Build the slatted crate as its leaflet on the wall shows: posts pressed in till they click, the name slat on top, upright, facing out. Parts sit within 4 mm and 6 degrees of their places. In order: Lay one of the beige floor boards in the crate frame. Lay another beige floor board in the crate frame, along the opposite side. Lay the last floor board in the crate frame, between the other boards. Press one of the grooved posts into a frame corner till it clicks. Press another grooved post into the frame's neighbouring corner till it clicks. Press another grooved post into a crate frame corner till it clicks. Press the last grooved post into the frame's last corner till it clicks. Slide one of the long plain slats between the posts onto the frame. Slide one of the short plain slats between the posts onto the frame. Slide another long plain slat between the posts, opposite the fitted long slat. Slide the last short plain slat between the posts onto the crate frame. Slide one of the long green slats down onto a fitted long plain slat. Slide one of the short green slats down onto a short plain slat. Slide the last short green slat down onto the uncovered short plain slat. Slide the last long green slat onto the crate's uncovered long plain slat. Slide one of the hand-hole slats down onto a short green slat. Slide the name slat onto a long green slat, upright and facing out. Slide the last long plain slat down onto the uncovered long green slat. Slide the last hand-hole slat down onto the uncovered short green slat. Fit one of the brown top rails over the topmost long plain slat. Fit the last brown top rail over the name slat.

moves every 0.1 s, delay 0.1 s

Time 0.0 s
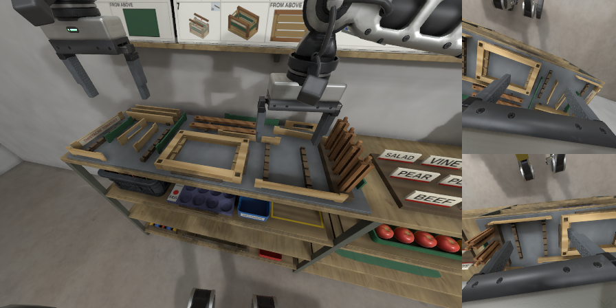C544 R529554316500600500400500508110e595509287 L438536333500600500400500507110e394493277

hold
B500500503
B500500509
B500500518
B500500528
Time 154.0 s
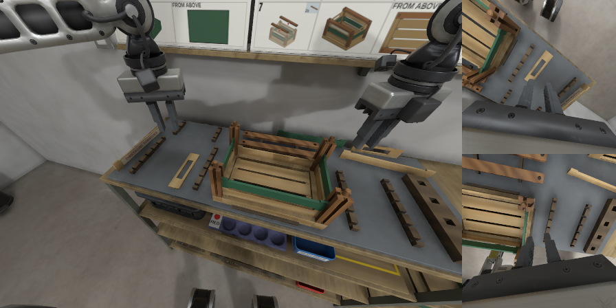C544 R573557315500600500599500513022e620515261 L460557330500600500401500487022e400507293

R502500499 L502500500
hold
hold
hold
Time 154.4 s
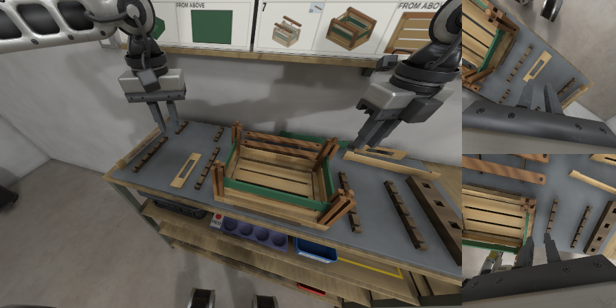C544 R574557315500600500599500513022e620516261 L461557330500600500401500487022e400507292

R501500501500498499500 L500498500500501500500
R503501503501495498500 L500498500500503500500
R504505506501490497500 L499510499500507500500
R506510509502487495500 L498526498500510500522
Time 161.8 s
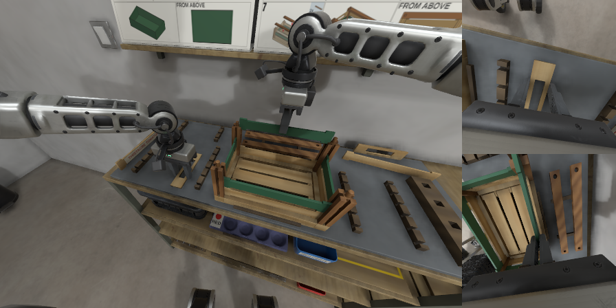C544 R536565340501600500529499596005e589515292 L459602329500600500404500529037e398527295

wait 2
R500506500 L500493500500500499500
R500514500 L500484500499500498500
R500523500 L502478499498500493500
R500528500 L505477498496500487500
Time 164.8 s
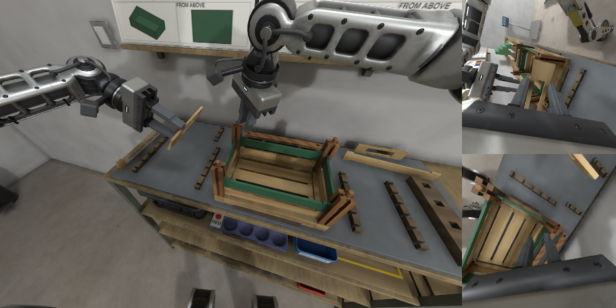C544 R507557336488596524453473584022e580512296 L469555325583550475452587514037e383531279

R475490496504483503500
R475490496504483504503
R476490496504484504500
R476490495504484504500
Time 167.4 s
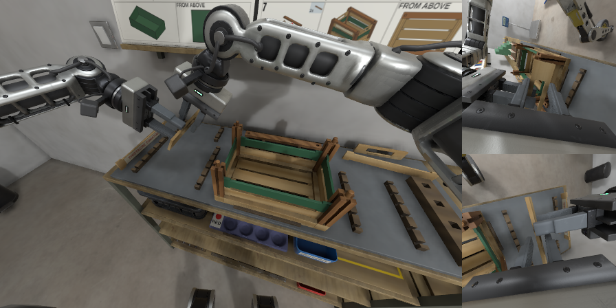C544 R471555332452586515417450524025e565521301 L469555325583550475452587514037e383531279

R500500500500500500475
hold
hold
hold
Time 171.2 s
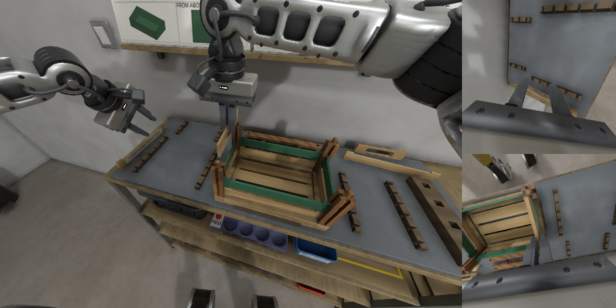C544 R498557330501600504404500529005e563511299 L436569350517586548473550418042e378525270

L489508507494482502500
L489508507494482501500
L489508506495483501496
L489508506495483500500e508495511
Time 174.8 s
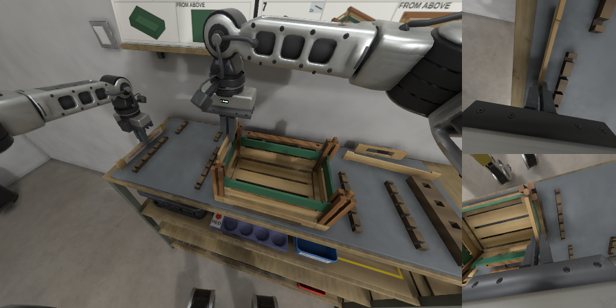C544 R498564329501600502404500529005e564514300 L415599365499600501594501467005e398532295

R500500500
hold
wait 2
R500505500
R500511500 L500499500
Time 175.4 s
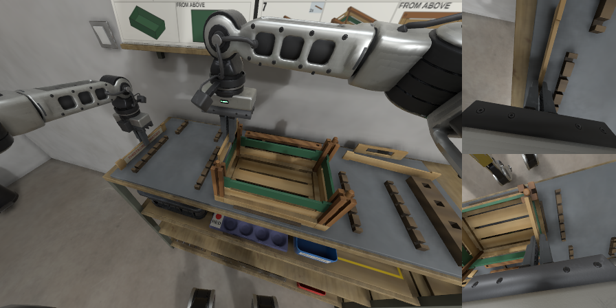C544 R498564329501600501404500529005e563514300 L414599365499600501594501467005e398532295

R500515500 L501493499
R500516501499500500500 L504485497500502500500
R500513500e500505501 L514478491500507499500e495486496
R500508500500500501517 L525473484500513499500
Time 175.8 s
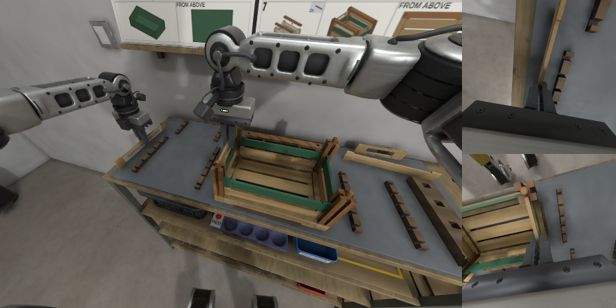C544 R498570329501600501404501529005e564517301 L415596364499600501594501466005e398531295

L532471478500516499500
R501499500 L536472476500517499500
R500492500 L537474476500517499500
R501484500 L538474476500516499500
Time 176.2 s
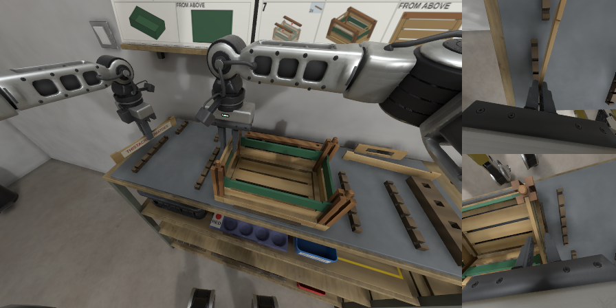C544 R498572329500600501404500529022e564518301 L429583356501600502584500446005e394525291

R503479500500502500500 L539475475500516499500
R509477500500504500500 L539475475500515499500
R521482500501509501500 L539477475500515499500
R533488500501515502500 L540478475500515499500
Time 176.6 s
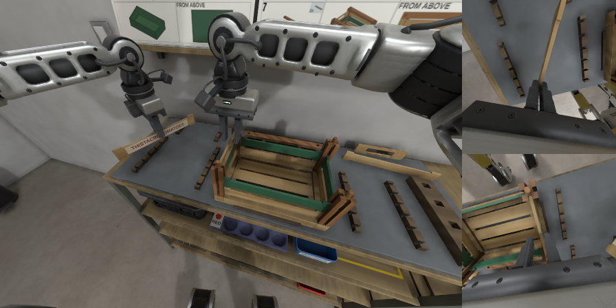C544 R500563329500600501405500532022e566514300 L446572345503600502568500427005e395520291

R540492499501517503500 L541479475500515500500
R542494499501518503500 L541481475500515500500e517486510
R545496500501518502500 L542483475500515500500
R547497500501518502500 L542485474500515500500
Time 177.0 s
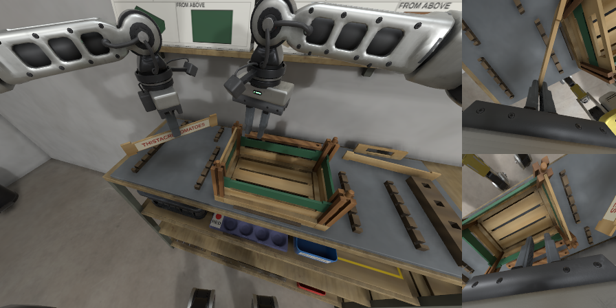C544 R516559329496600503416495554022e582513295 L464563334503600502549500413005e401515295

R550498500502518502500 L543487474500515500500
R552499501502518502503 L544490475500515501500
R553500501502518502500 L544492475500515501500
R553502501502518501504 L544493475500515501500
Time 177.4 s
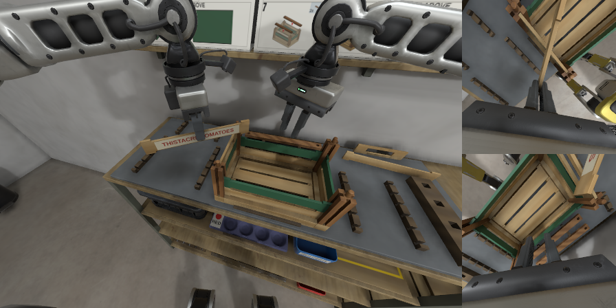C544 R538558330494600508434490575023e600515285 L483557322503600502528501404005e413511301

R553504501502517501500e529504470 L544495474500516501500e540489510
R553506502502517501503 L544497475500517501500
R552508502502517501500 L543498476499517501500
R552511502502517501500 L542500477499517501500
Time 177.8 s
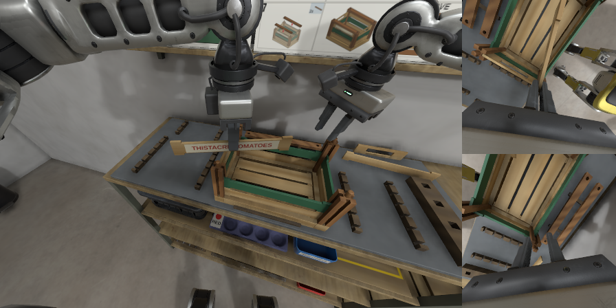C544 R562560330494599513457486589030e614518272 L503555311501600502503502400005e431507306

R551513503503517500500 L539502478499517501500
R551515503503517500500 L535504480500516501500
R551517503503517500500 L525507486500512500500
R551519503503517500503 L514509493500507500500
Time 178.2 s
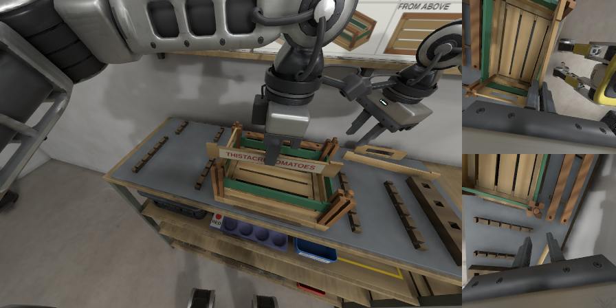C544 R585566331497598517482482597030e622523260 L520556301499600500477500403005e449506307

R549521503503518500500 L506506497
R548522503503518500500
R546522502503518499500
R544522502503518499500
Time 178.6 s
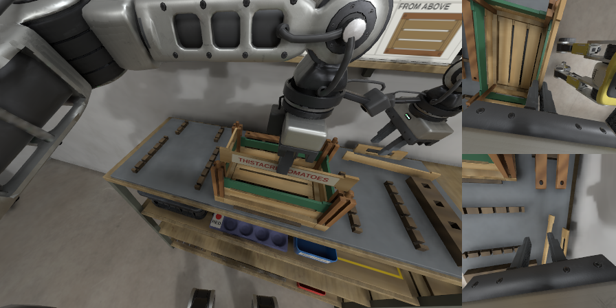C544 R607575333502598522509478597033e626527251 L524558299499600501471500404005e453507307

R542522503503517499500e502503492
R538522503503516499500e500502497
R528520503503512499500
R516515503502507499500
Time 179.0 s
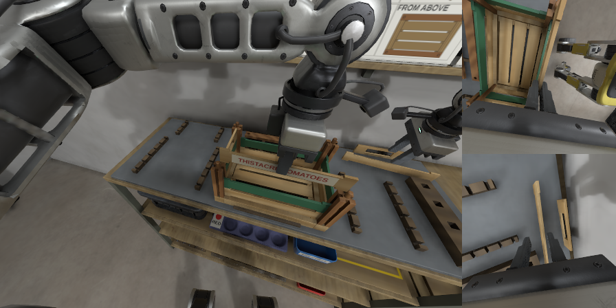C544 R626585334509597524534474590033e627529249 L524558299499600501472500404005e453508307

R507508501
hold
hold
hold
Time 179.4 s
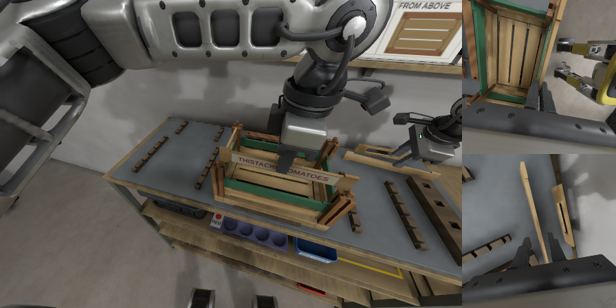C544 R630589334512596525539472588033e627530249 L524558299499600501472500404005e453507307

hold
R499505502 L500507500498500500500
R499511504 L500514500497500501500
R500516505 L501513500
R501517505 L501508500
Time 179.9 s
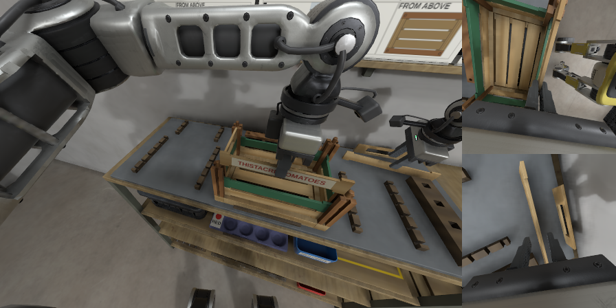C544 R630592336512596525539472588033e626530250 L524562299498600498472497404005e453509307

R502516504 L501504499
R501514503500500500467 L501503499
R501508502 L501504499
R500502501 L500505500499500499500
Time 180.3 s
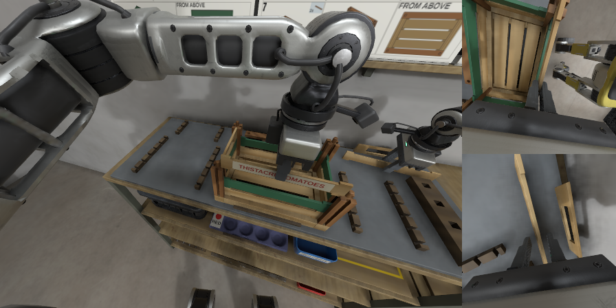C544 R631599337511596525539472588016e625532252 L525564299498600498472498404005e454511308

L500504500499500498500
hold
hold
hold
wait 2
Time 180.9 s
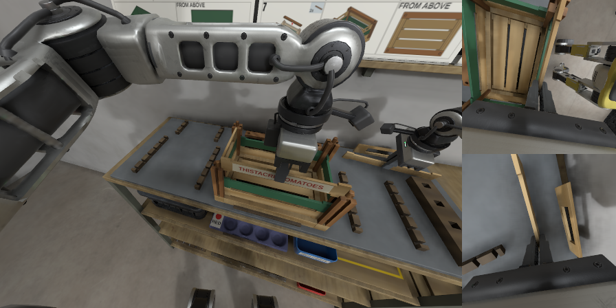C544 R631599337511596525539472588005e625532253 L525565299500600497472497404005e453512308

R499493500 L500505499
R496485500499500500500 L500510499
R483478501498499501500 L500515500
R470475501498498501500 L499517500
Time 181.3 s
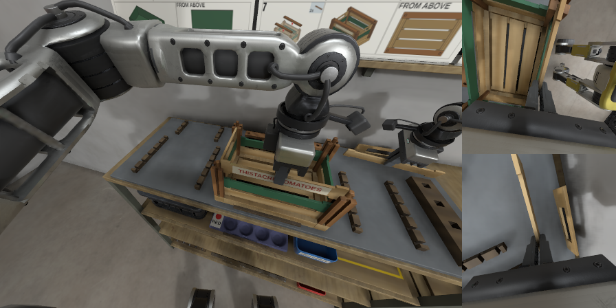C544 R629594337511596524539473588005e625531253 L524568299500600498472498404005e453513308

R461474501497498500500 L499513500
R457475501496498500500 L500508500500500500517
R455476501497498501500e493488516
R455477501497498501500 L500500499
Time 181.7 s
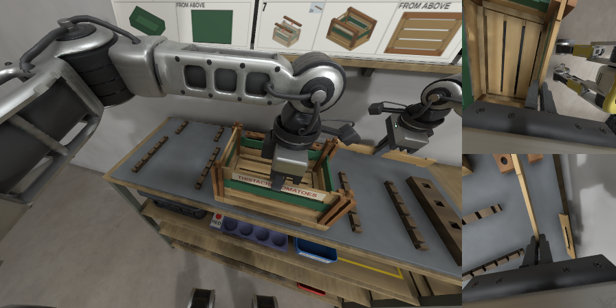C544 R611583338510597521537477590005e624528256 L524573299500600497472497404020e453516309

R454477501497498501500 L500492499
R454477501497498501500 L499484500
R454477501497498500500 L498479502
R453478501497498500500 L494478505
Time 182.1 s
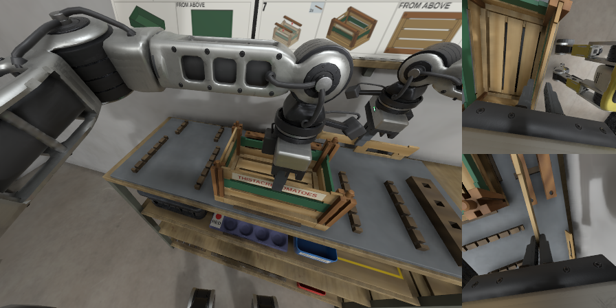C544 R591573338509598517534481592005e620523264 L524568299500600497472497404022e453514309

R453479501496499501500 L482483513
R453479502496499501500 L470491522
R453480502496498501500 L462497527501500500500e462499500
R452482502496498501500 L458501529e459501498
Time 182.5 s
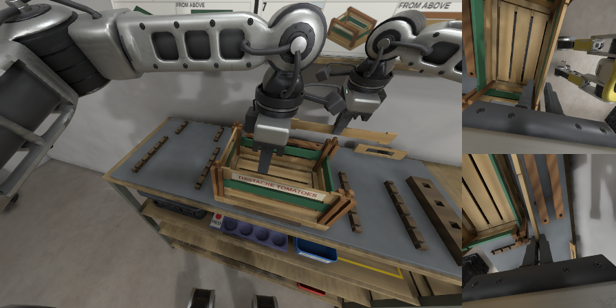C544 R570563339508599511532487594005e612519275 L515562306500600497472498404022e445511308

R452483502496499502500 L456503529
R451486502495498502500e468487523 L455505528
R451491502495498503500 L455506526501500500500
R455495502495499503500 L454507524
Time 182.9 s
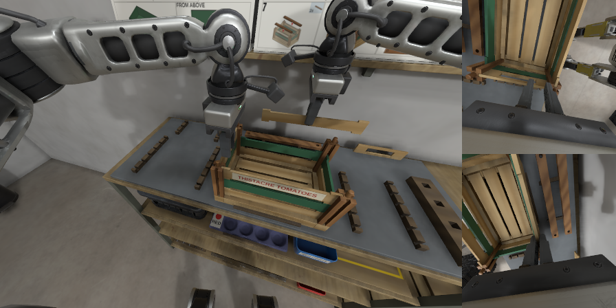C544 R548556339505600504529494595005e598513286 L495564319500600498472499404022e426513307

R468502502496499502500 L453508523
R482507501 L454509522
R493506500 L455509521
R499502500500500501500 L458509519501500501500
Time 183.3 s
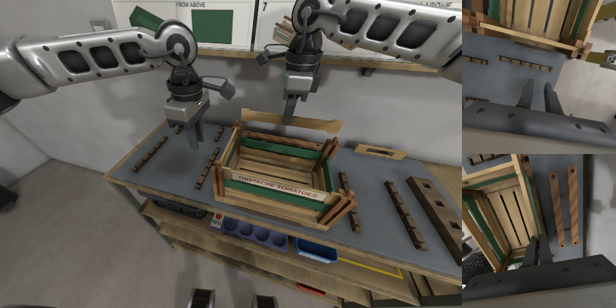C544 R536557340503600500529499596005e588513292 L474567329501600499472499404022e410518301

L468508515
L480505509e490499493
L491502504e495497496
L497500501
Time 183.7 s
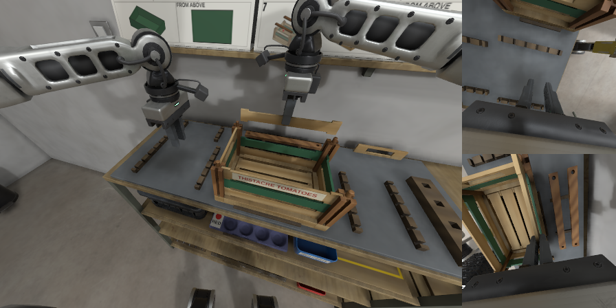C544 R536558340502600500529500596005e588513292 L462570334500600500472500404022e401520296

hold
hold
R499508500498500500500
R499515500496500500500
R499514500
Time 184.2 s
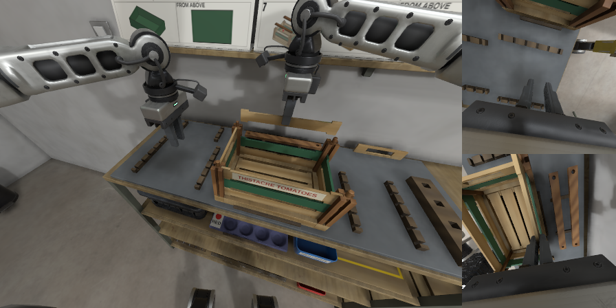C544 R536559340502600498529501596005e588514293 L461570334500600500472500404022e401520296

R499508500
R499504500
R499503500
R499504500
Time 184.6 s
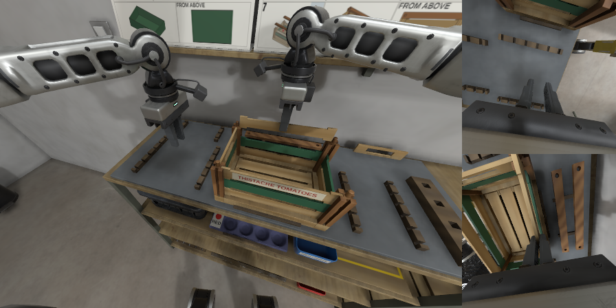C544 R536563340502600496529503596005e587516293 L461570334500600500472500404022e401520296

R500505500500499501500
R500504500
R500501499500500501500
hold
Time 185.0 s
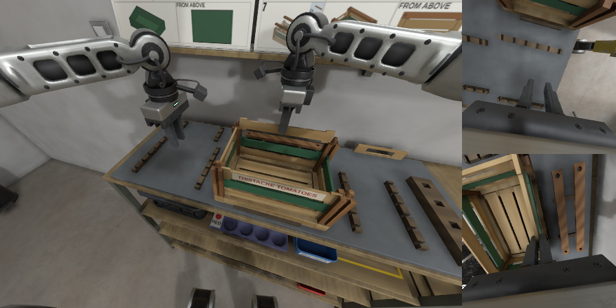C544 R536565340501600496528503596005e588517293 L461570334500600500472500404022e401520296

hold
R500505500
R500511500
R501515499
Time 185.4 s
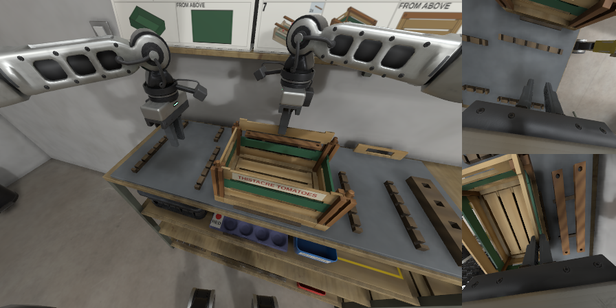C544 R536566340500600497529503596005e588517293 L461570334500600500472500404022e401520296

R501516499
R500513500
R500508500500500501517
R500503500
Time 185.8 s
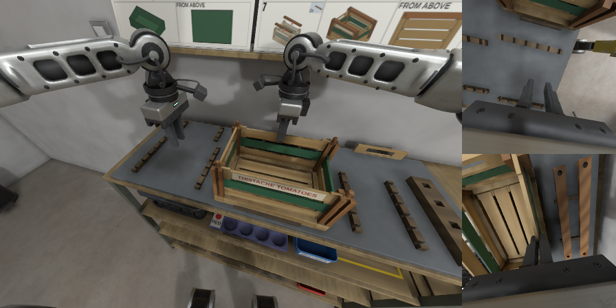C544 R536572340500600497529503596007e589520294 L461570334500600500472500404022e401520296

R500501500500500500500
hold
R500499500
R500492500
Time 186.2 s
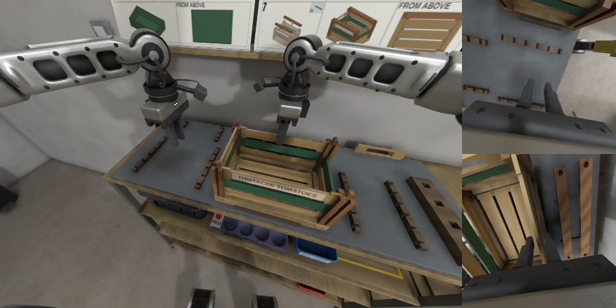C544 R536573340500600497529503596022e589521293 L461570334500600500472500404022e401520296

R500485500
R502479500
R508477501502500499500
R524481503506500498500
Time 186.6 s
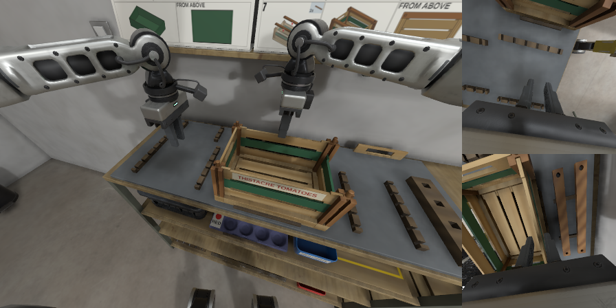C544 R537566340500600497529503596022e589518293 L461570334500600500472500404022e401520296

R539488505510500497500
R548495505511500497500
R551500505511500497503
R552505504511500497500
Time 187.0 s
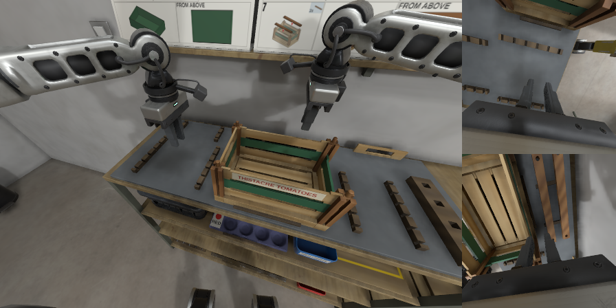C544 R554561342504599512528487595023e600516286 L461570334500600500472500404022e401520296

R552509502510500497503e531507470
R551514500508500497500e528508469
R549518498508500497504e525510469
R547521497507500498500
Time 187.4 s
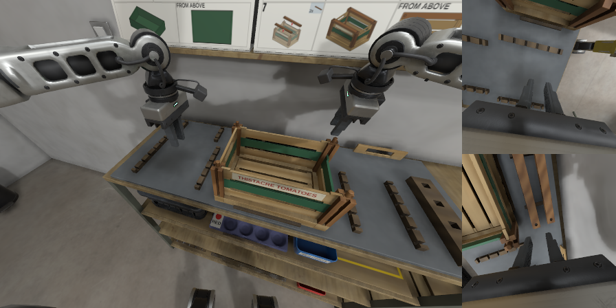C544 R577566343508596526527472592032e614519272 L461570334500600500472500404022e401520296

R547522498506500498504
R547524498505500498500
R546524498505501499500
R546523500504501499500
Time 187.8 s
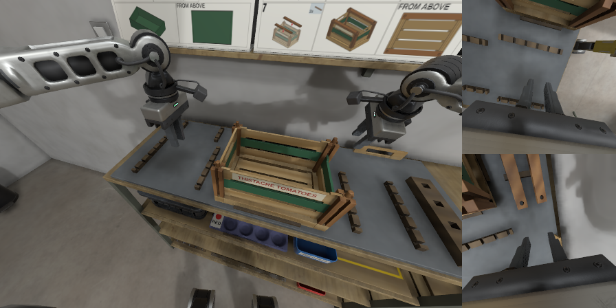C544 R598577342511593535527463589036e622525259 L461571334500600500472500404022e401520296

R547521502503500499500
R548517506503500499500
R549512510
R546507514
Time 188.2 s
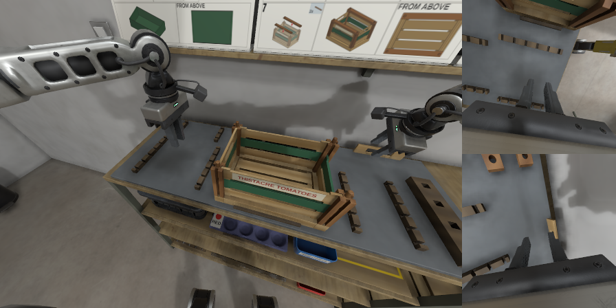C544 R619585344512591539527459587036e626529252 L461571334500600500472500404022e401520296

R540505516
R528506514
R516507510500501500500
R507504506
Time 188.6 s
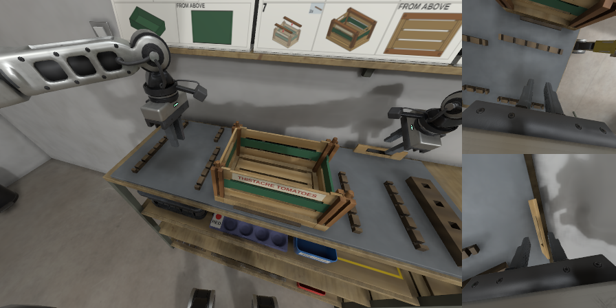C544 R635588350512591539527459587036e624531256 L461571334500600500472500404022e401520296

hold
hold
hold
R500505502499499500500e499497504
R500510504
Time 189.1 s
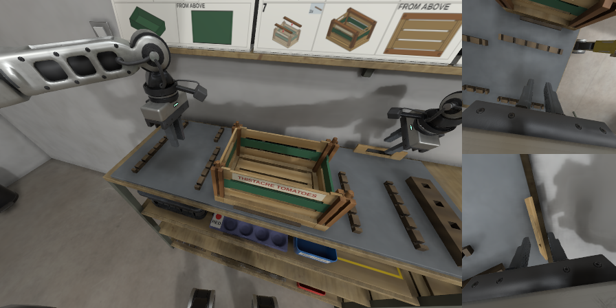C544 R636589351512591539527459587036e623532258 L461571334500600500472500404022e401520296

R501513506
R502515506
R502514506
R501512505
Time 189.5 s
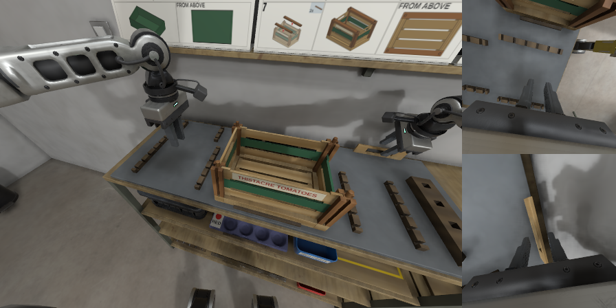C544 R636594353512592539527460588036e622532261 L461570334500600500472500404022e401520296

R501506503
hold
hold
R500500500500500499464
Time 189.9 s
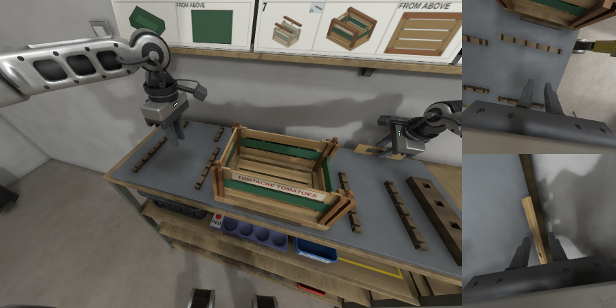C544 R637597355512591539527460588036e621533263 L461570334500600500472500404022e401520296

hold
R500500500500500500500
hold
R499499499
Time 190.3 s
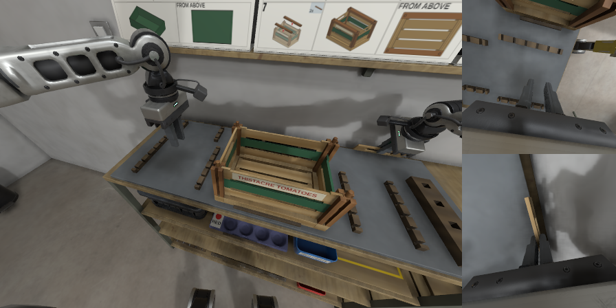C544 R637597355512591539526459588005e621533263 L461570334500600500472500404022e401520296

R498493499500499500500
R497487497500497500500
R489485492499493500500
R480486487497488500500
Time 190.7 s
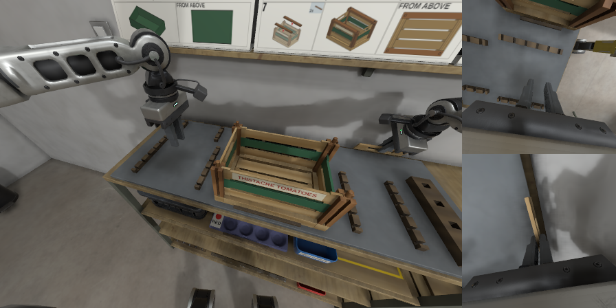C544 R636595354511591539524459588005e621532262 L461570334500600500472500404022e401520296

R474488483496484500500
R472489481496482500500
R470489480496481500500
R469487480495482500500
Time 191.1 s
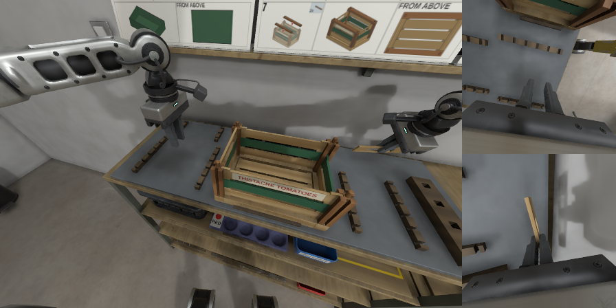C544 R625589347504593536504464593005e624530255 L461570334500600500472500404022e401520296

R468485480495482499500
R467484480495482499500
R467483480495482499500
R467482481495482498500
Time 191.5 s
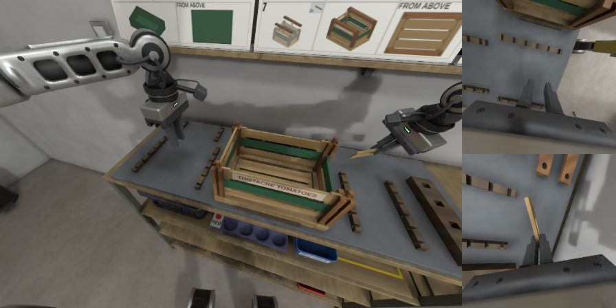C544 R611582338496595530477470593005e626529250 L461570334500600500472500404022e401520296

R466481481495482498500
R466480481495482497500
R467480482495482497500
R468480482495482497500e496489509
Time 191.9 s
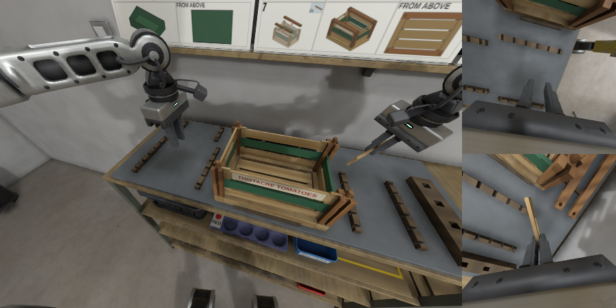C544 R596574329493597521451478584005e626527250 L461570334500600500472500404022e401520296

R469480482495482497500
R469481482495482497500
R470482483496482496500
R471482485496483496500
